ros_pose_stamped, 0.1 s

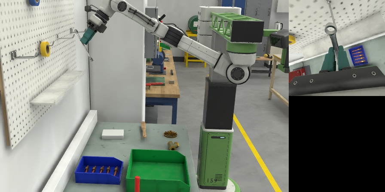R 404 -743 1542, 20 -57 -80, -94 11 -32, 12. Camera 1922 -399 1762, -95 -4 -30, -5 100 2
pose: {position: {x: 0.4039, y: -0.7433, z: 1.5425}, orientation: {x: 0.593, y: -0.739, z: 0.302, w: 0.104}}
gripper: {position: 0.0123}

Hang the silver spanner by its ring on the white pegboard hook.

pose: {position: {x: 0.4043, y: -0.7485, z: 1.5361}, orientation: {x: 0.592, y: -0.739, z: 0.303, w: 0.106}}
gripper: {position: 0.0000}
